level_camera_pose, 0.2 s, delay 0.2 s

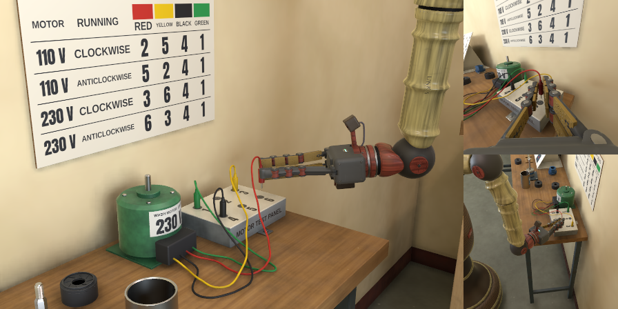R 73 324 949, -99 11 3, 3 -2 100, 11. Base. Camera 419, 0 29 96, 100 0 0
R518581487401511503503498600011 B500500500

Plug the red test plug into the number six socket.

R518582487400506505505500600000
